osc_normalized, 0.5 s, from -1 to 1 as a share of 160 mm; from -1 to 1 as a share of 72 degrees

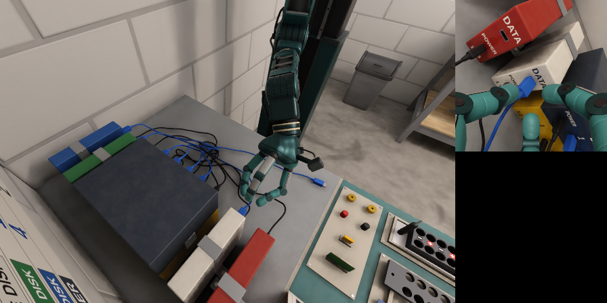R 514 157 119, 85 -3 -53, 25 -86 45, 28, tips 0 -23 153, 19 11 152, -19 11 153. Base. Camera 740 236 542, -53 -36 -77, -59 81 3

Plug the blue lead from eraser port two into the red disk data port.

[-0.461, 0.058, 0.066, -0.022, 0.029, 0.305, 0.65, 0.000, 0.006, -0.002, 0.000, 0.000, 0.000, 0.006, -0.008, -0.002, 0.000, 0.000, 0.000]
